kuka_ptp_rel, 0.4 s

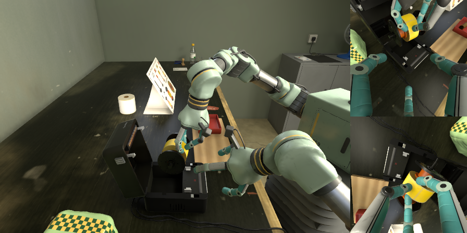R joints 124 14 -114 66 -97 104 -135, 609 -113 1038, 18 -6 -98, 83 -53 18, 22, tips 0 1 144, 24 13 146, -26 14 146. L joints 86 31 -58 96 -114 86 -87, 574 16 1036, 29 -68 -67, -66 -65 37, 104, tips 0 60 146, 52 -30 147, -52 -30 146. Torso joints 236. Base. Camera 824 402 1456, -28 -83 -48, -94 33 -1

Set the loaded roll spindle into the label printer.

R: PTP_REL {A1 -4.79, A2 -0.50, A3 -0.83, A4 -3.53, A5 -0.81, A6 -3.41, A7 -5.40}
R: GRIP(7.2)
R: SET_thumb({thumb_x 0.0, thumb_y -1.0, thumb_z -0.2})
R: SET_middle({middle_x 0.1, middle_y 1.1, middle_z 0.0})
L: GRIP(104.4)
